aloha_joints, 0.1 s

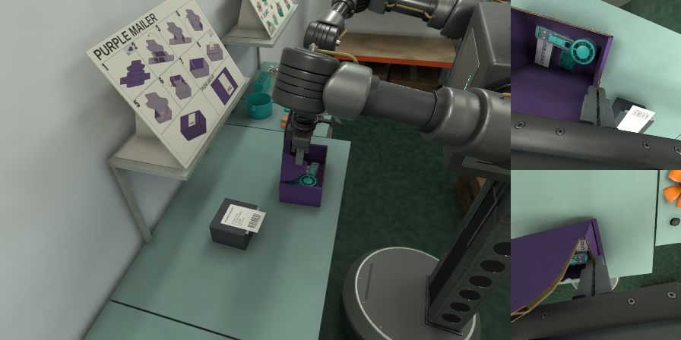R joints 102 8 -109 97 -70 6 -10, 518 -64 186, 6 1 -100, 15 -99 0, 2. L joints 106 16 -114 110 -67 4 12, 488 127 186, 6 1 -100, -17 99 0, 2. Torso joints 786. Base. Camera 301 857 841, 30 -67 -68, -93 -37 -5
[1.846, 0.283, -1.997, 1.927, -1.168, 0.068, 0.213, 0.01, 1.780, 0.142, -1.908, 1.694, -1.230, 0.107, -0.177, 0.01, 0.786, 0.000, 0.000, 0.000]

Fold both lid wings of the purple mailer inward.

[1.833, 0.225, -2.013, 2.083, -1.209, -0.168, 0.491, 0.00, 1.761, 0.161, -1.910, 1.894, -1.220, -0.144, 0.067, 0.00, 0.785, 0.000, 0.000, 0.000]
